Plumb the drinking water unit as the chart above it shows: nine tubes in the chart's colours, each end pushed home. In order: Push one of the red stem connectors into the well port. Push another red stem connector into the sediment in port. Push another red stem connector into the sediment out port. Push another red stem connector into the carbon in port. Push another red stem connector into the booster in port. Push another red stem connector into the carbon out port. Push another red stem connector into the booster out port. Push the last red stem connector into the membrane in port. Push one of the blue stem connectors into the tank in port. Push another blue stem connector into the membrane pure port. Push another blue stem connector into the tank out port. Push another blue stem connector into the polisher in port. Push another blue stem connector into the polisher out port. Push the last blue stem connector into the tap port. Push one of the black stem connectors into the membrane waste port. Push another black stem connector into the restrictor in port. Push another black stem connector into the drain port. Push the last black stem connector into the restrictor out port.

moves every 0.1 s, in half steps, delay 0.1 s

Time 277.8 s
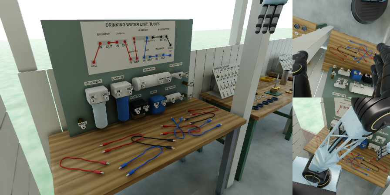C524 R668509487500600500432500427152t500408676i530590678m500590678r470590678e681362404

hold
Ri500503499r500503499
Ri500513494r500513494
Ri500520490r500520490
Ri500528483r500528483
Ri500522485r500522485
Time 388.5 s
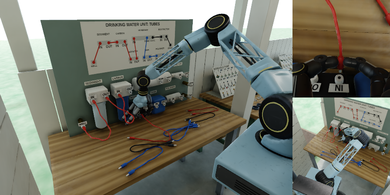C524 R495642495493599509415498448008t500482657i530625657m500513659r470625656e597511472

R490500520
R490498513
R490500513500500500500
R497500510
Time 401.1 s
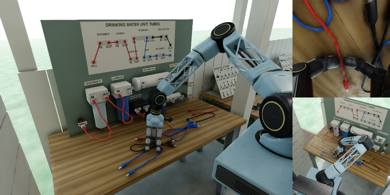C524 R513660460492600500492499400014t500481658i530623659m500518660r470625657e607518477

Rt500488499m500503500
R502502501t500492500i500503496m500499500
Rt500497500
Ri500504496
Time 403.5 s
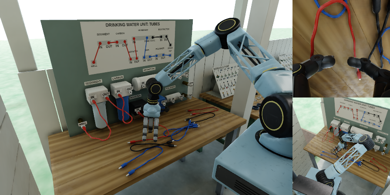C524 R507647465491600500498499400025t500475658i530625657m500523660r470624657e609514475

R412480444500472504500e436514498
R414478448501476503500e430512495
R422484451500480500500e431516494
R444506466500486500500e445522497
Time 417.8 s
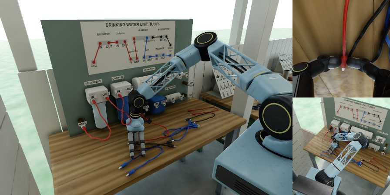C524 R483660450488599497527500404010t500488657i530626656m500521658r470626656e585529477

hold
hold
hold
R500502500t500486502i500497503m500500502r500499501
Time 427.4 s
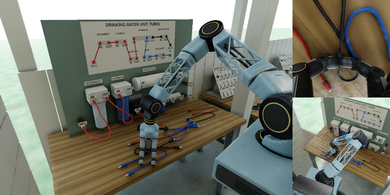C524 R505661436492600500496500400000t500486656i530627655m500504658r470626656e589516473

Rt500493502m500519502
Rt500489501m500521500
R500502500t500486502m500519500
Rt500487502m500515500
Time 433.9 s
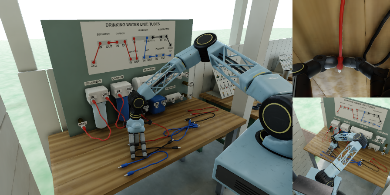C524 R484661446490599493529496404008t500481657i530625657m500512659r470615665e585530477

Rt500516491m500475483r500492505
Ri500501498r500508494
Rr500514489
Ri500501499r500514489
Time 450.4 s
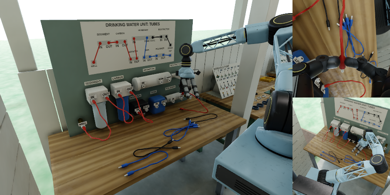C524 R564604502496599484515485402008t500486656i530624658m500517659r470626655e667508461

R437460453517566503500
R440474459517566503500e454408449
R443490468516566500500e438416456
R439502473514566499500e418424462
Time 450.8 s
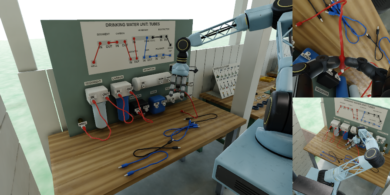C524 R551596492490600498472495404008t500486656i530624658m500517659r470626655e658490451

R435524479513558498500e404444481
R433542487508550498500e409482511
R436562498505540499500e417514536
R438580509500528500500
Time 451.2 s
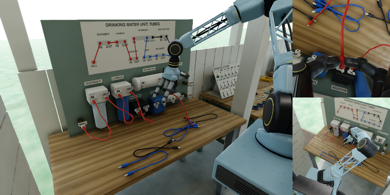C524 R537602488494599510433504426008t500486656i530624658m500517659r470626655e636480450

R440592515498516503500
R445600521495508504500
R449598526494502506500e456576565
R453594528494500506500e462582563
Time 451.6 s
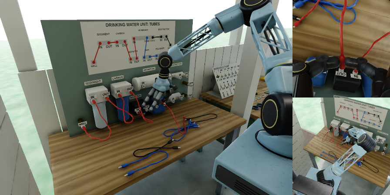C524 R526618490494599509425502434008t500486656i530624658m500517659r470626655e626489459

R456588530495500504500e464580555
R457582532495500504500
R458566535
R465544539498498503500
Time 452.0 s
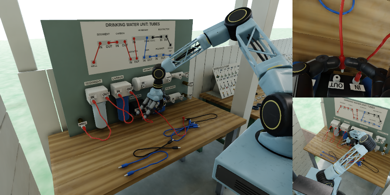C524 R517635496492600504424497435008t500486656i530624658m500516659r470626655e618505471

R473520533
R488508521
hold
hold
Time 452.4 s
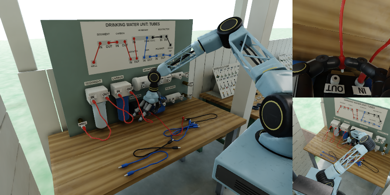C524 R511642502491600503425495434008t500486656i530624658m500516659r470626655e613513475

hold
R500498504500508504500
R498498511499516509500
R501496514498522511500e521502501
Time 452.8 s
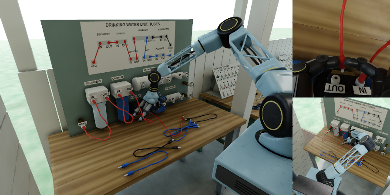C524 R511641502490599503424494435008t500486656i530624658m500516659r470626655e614512475

R499496513498520511500e518502501
R495498511498520511500e516500500
R495500511501518510500e510498499
R495502511e504502500
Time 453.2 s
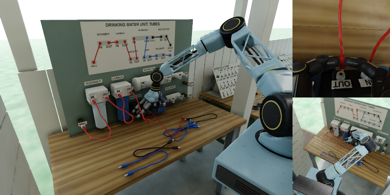C524 R510641505483598504416488447008t500486656i530624658m500516659r470626655e617512475

R494504510501504503500e498506503
R492504509e495508504
R495506509
R495504509
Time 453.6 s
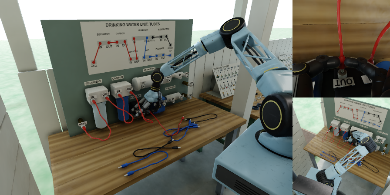C524 R509642507481598505414486452008t500486656i530624658m500516659r470626655e617513475

R494504506
R495504504
hold
hold
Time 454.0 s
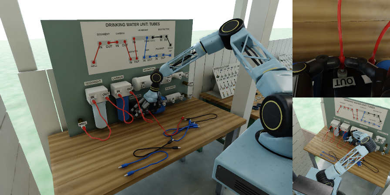C524 R508642509481598506414486452008t500486657i530624658m500516659r470626655e616514476

R496496502502498501500
R493492503505498503500
R490494508
R490496513503498502500
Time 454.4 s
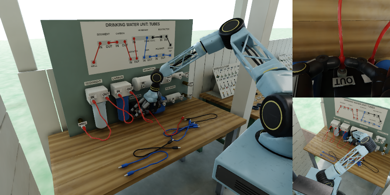C524 R508642509480598507414486451007t500486657i530624658m500516659r470626655e616514475

R489498514
R489498514502500501500
R487498518
R485498521503500502500
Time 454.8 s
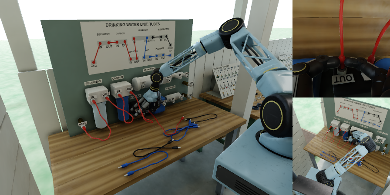C524 R507642510479597508415486450007t500486656i530624658m500516659r470626655e615514475

hold
R491498518
R491500518500502500500
Rr500499501
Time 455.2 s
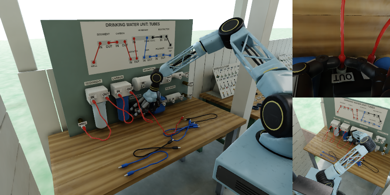C524 R507642511478597509415486449007t500485657i530624658m500516659r470626655e615513475

hold
R494500510
R499500502
R504500498
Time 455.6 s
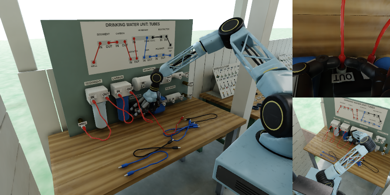C524 R507642511478597510415486449007t500485657i530624658m500516659r470627655e615513475

hold
R501500498
hold
hold
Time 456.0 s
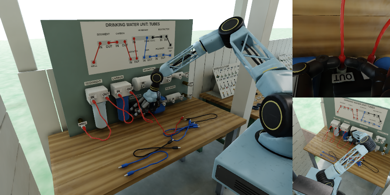C524 R507641511478597510415486450007t500486657i530624658m500516659r470626655e615512475

Rt500507496i500502498m500487493r500499500
Rt500500499i500501500m500499500r500500501
Rt500499500m500501500r500501500
Rt500499500
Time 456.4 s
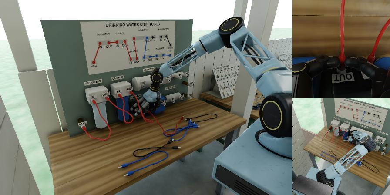C524 R507641511478597509415486450008t500485657i530624658m500517659r470625656e615512475

Rt500499500i500499501
Rt500498500i500497503m500501500
Rt500494500i500498503m500505500
Rt500489501i500501499m500508501r500499501
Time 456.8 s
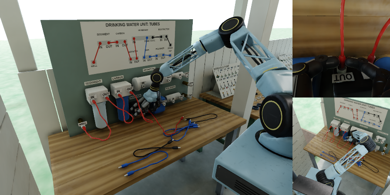C524 R507641510478597509415486450011t500484657i530623658m500518659r470626655e615512475

hold
Rt500495501i500502498m500502501r500499501
Ri500504496m500499500r500499501
Rr500499501
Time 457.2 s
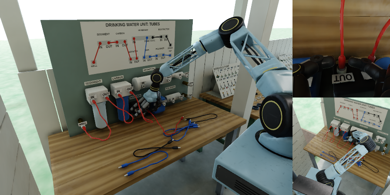C524 R507641510478597510415486450027t500474658i530621660m500524660r470626656e615512475

hold
Ri500505496r500499501
Ri500503497
Ri500503497r500499501
Ri500501499
Rr500499501
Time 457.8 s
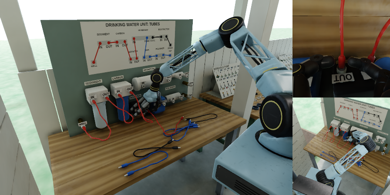C524 R507641510478597510415486450026t500474658i530625657m500524660r470625656e615512475

R499502497500498500500
R497504493500494500500
hold
R498502496
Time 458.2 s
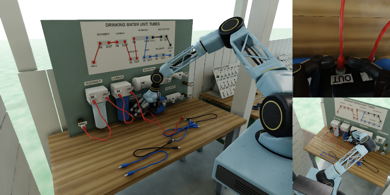C524 R507642510478597509416486448026t500474658i530625657m500524660r470624657e615513475

R498500499
hold
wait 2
Rt500502500m500498500
Rt500505500m500495500
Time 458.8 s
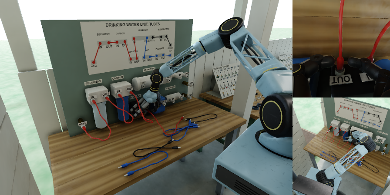C524 R506642509478597509416486448026t500474658i530625657m500524660r470624657e615513475

Rm500495500
Rt500504500m500495500
Rt500503500m500495500
Rt500498500m500495500
